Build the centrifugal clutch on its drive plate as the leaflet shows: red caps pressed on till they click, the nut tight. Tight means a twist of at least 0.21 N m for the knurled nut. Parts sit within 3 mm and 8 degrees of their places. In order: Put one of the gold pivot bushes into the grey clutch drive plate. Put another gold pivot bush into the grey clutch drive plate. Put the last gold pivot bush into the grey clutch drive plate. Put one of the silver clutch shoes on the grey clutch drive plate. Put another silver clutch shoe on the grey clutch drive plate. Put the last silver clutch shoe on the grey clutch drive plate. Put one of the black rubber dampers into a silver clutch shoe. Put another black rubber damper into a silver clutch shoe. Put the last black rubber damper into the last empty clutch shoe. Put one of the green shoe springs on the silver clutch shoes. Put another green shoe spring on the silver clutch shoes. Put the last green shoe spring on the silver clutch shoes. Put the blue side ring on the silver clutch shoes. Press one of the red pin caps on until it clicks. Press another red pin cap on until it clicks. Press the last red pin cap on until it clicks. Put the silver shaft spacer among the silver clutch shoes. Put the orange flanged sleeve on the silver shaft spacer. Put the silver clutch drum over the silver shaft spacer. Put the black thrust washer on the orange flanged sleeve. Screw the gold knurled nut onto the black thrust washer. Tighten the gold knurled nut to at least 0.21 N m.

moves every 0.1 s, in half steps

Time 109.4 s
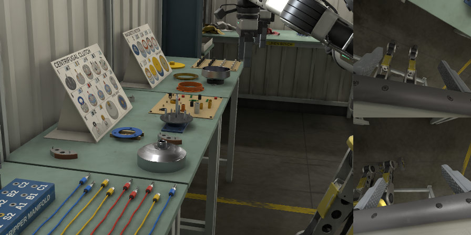C518 R582566685500600500501500600110e643541708 L554565590500600500501500600110e575521522

hold
B500500497
B500500487
B500500474
R502500501 B500500462
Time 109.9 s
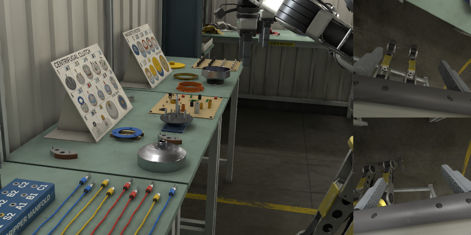C518 R587566689500600500506500600110e648541708 L554565595500600500506500600110e573521525

L500500503 B500500451
R502500501 B500500441
L502500501 B500500433
R502500501 L502500501 B500500427
B500500424
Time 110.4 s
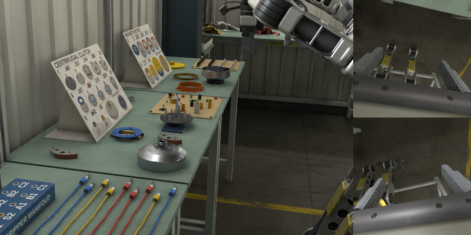C518 R615566702500600500529500596110e677542707 L561565619500600500529500596110e563521545

R503500500 B500500423
B500500423
B500500426
R500500500 B500500432
B500500439
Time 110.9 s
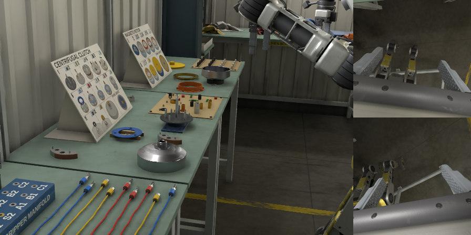C518 R650566707500600500554500584110e711543696 L575565642500600500554500584110e557521571

B500500448
B500500459
R497500500 B500500471
L498500499 B500500484
R497500500 L497500497 B502500495
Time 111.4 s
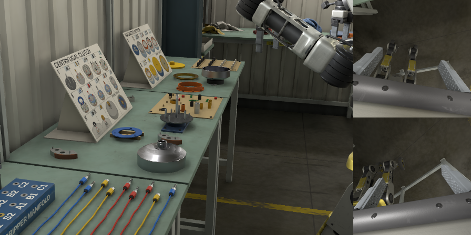C518 R664566707500600500563500578110e726542687 L583565651500600500563500578110e557521584

B509500500
R497500500 B519500501
B531500500
B541500500
B549500500
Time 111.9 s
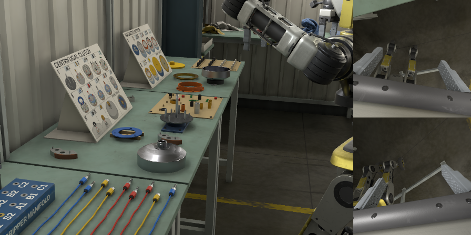C518 R653566716500600500563500578110e717541694 L571564660500600500563500578110e548521592

B556500500
B562500500
B566500501
B568500501
B568500500
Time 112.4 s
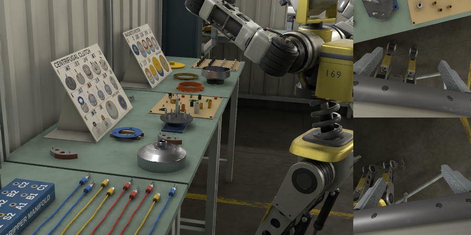C518 R626566738500600500563500578110e691541715 L544565681500600500563500578110e522521612

B566500500
B563500501
B558500501
B551500500
B543500500
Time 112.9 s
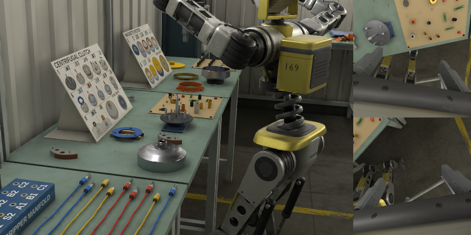C518 R601566758500600500563500578110e665541736 L520565701500600500563500578110e497521633

B534500500
B523500500
B512500500
B503500504
B500500516
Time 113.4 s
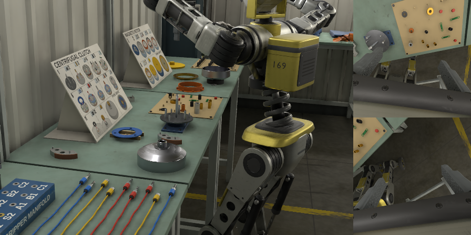C518 R594566763500600500562500578110e656541743 L513565705500600500562500578110e488521639

B500500532
B500500547
R496500499 B500500559
L500500497 B500500567
R498500499 B501500571
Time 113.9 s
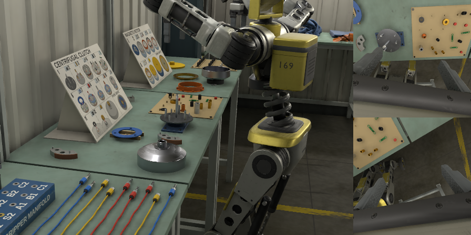C518 R568566762500600500545500589110e636540754 L501565689500600500545500589110e489521621

L498500499 B501500569
R499500502 B500500562
B500500552
B500500538
R502500501 L500500503 B500500522
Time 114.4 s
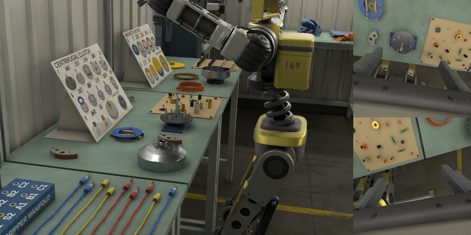C518 R543566756500600500527500596110e610540762 L491565672500600500527500596110e494521601

hold
R504500501 L503500503
L502500501
hold
hold
hold
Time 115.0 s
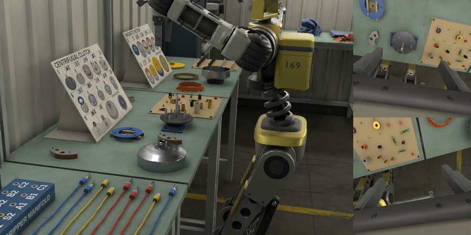C518 R543566756500600500527500596110e608541762 L491565672500600500527500596110e494521600

hold
hold
R497502500
R492508504503496503500
R485514506505494504500
R481520507506492505500e500498500
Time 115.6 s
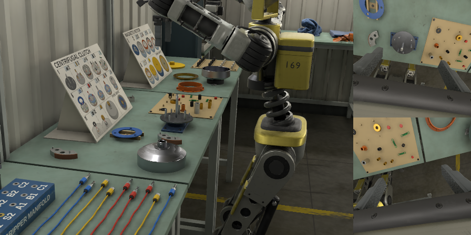C518 R541568757498600502524498597110e608541762 L491565672500600500527500596110e494521600

R474524510509488508500e501494498
R469530513511484509500e497500500
R463536513514482509500e496502502
R459542515517478511500e494500501
R454544514518472513500e494498501
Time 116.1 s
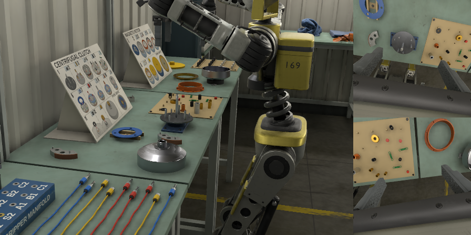C518 R532577760489598513507487599110e607541762 L491565672500600500527500596110e494521600

R453546513521466512500e496500502
R449550512523460514500e496502502
R447554508524454515500e494502501
R446554499525448513500e496500502
R445550491527444515500e493500502
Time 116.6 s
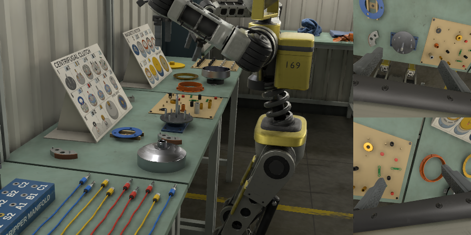C518 R518591762469592525471466589110e606540763 L491564672500600500527500596110e494521600

R443546481529438519500e494500501
R441536471531436523500e497502500
R434516461530434530500e497504500
R427492450529434537500e502504501
R426466439530434546500e503504500
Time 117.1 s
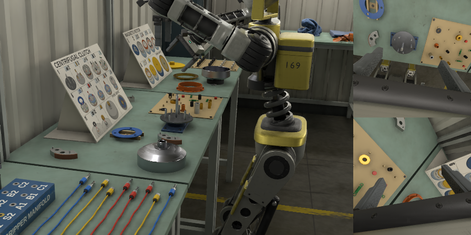C518 R501596752433572520442434548110e605541763 L491565672500600500527500596110e494521600

R432444423528434551500e506504499
R443430403528430554500e506506499
R461426384528426554500e503508500
R485430371530422551500
R511438364537418549500
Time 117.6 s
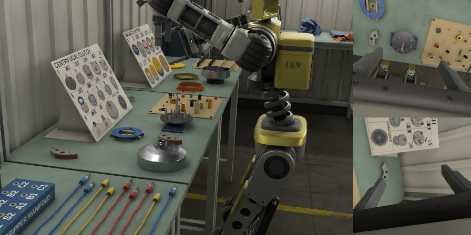C518 R491578723408533478468406493110e606543763 L491565672500600500527500596110e494521600

R533446366547414550500
R551456376561412555500
R566470389574414564500
R576488405582416570500e509526502
R584508421583418572500e504526501
